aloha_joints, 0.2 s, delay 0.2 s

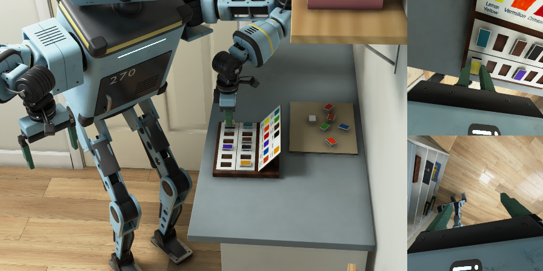R joints 15 118 24 107 118 -90 27, 420 -426 277, 0 0 -100, 0 -100 0, 110. L joints 127 47 -112 136 83 -75 138, 349 183 50, -1 1 -100, 76 -65 -1, 21. Torso joints 386. Base. Camera 1687 -822 1286, -66 44 -61, 59 81 -5
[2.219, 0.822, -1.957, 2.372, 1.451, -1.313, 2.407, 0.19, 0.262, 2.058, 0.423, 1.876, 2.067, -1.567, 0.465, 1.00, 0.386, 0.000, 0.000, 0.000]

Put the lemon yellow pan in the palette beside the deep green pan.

[2.192, 0.818, -1.971, 2.361, 1.418, -1.302, 2.408, 0.33, 0.263, 2.057, 0.423, 1.876, 2.067, -1.567, 0.465, 1.00, 0.386, 0.000, 0.000, 0.000]
